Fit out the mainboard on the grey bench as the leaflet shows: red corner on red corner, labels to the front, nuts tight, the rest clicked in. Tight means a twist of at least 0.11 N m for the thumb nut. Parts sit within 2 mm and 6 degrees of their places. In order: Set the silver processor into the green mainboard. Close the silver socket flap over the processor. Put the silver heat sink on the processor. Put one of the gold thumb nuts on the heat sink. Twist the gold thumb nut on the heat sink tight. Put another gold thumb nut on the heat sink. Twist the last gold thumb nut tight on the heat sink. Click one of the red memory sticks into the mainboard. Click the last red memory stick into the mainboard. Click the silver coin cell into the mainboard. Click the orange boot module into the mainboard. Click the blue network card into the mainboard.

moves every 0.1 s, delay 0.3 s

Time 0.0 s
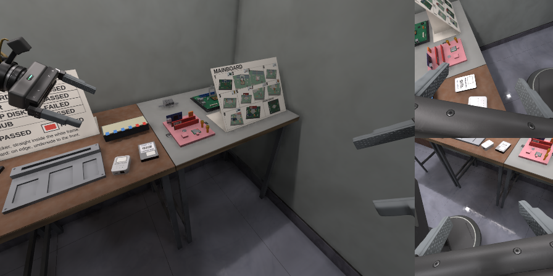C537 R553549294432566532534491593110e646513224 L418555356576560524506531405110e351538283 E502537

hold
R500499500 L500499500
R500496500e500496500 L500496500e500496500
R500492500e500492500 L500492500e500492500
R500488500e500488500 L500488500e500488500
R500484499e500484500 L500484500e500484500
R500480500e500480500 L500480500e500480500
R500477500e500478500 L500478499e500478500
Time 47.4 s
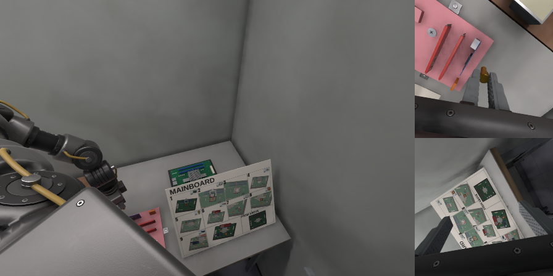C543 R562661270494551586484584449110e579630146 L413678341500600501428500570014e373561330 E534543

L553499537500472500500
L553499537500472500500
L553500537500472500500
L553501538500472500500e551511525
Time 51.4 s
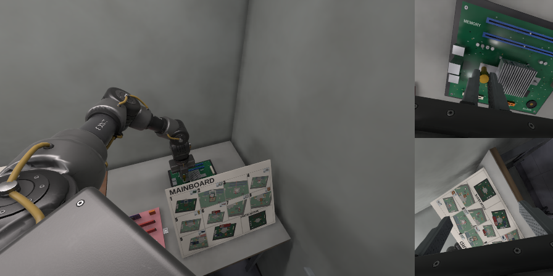C543 R561662270494551586484584449110e578630147 L467691380500600499599500515014e431575361 E534543

L500503501500560500500e499503499
L500503501500559500500
L500503501500560499500e501501500
L500503501500560499500e498503499
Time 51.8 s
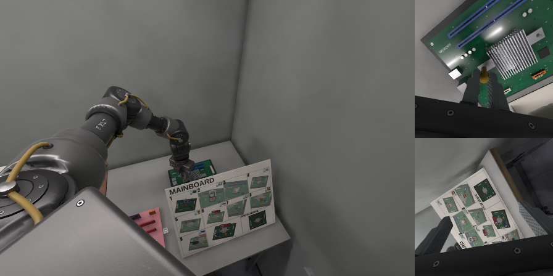C543 R561662270494551586484584449110e578630147 L467691380500600500576500435014e431575361 E534543

L500503500500559500500
L500503500500560500500e501501500
L500503500500558500500
L500503500500551500500
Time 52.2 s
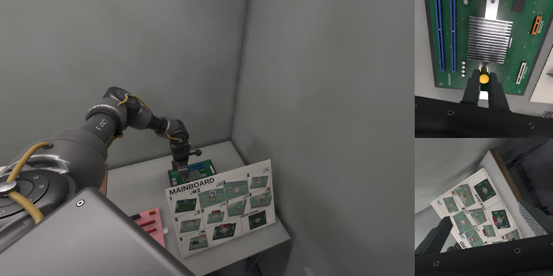C543 R561662270494551586484584449110e578630147 L467691380500600500501500400014e431575361 E534543

L500503500500542500500
L500503500500525500500
L500503500500510500500
hold
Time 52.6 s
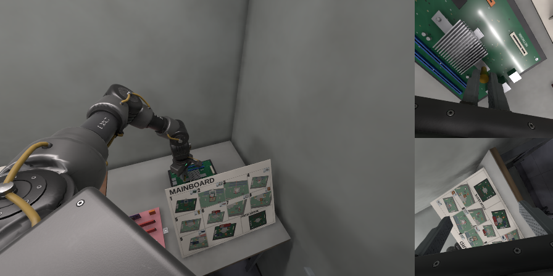C543 R561661270494551586484584449110e578630147 L467691380500600500434500425014e433573362 E534543

hold
L500503500500500500510
L500503500500500500508
hold
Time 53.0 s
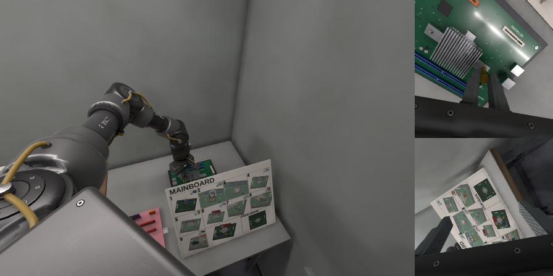C543 R561661270494551586484584449110e578630146 L467691380500600500428500431014e433573362 E534543

hold
L500500500500498500500
L500500500500485500500
L500500500500470500500
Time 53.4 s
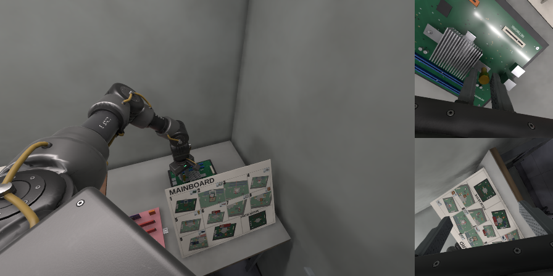C543 R561661270494551586484584449110e578630146 L467692380500600500428500431022e433573361 E534543

L500500500500456500500
L500500500500447500500
L499500500500443500500
L499499500500442500500
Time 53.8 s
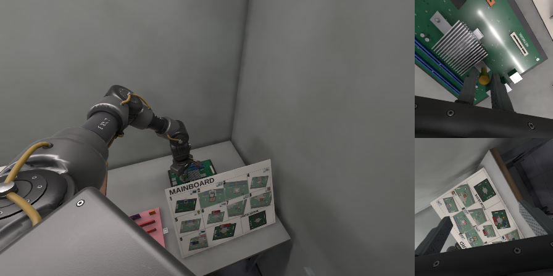C543 R561661270494551586484584449110e578630146 L467692380500600500459500409022e431575361 E534543

L500499500500443500500
L501500500500443500500
L500500500500442500500e495508496
L500500500500442500500
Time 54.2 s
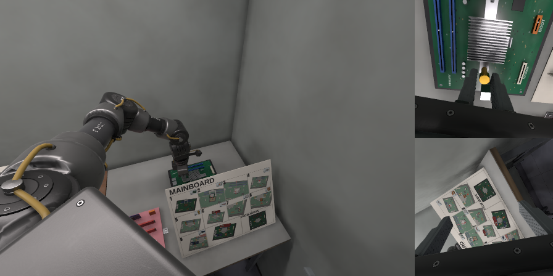C543 R561661270494551586484584449110e578630146 L467691380500600500540500408022e428580359 E534543

L500500500500443500500
L500500499500443500500
L500500500500443500500
L500500500500443500500
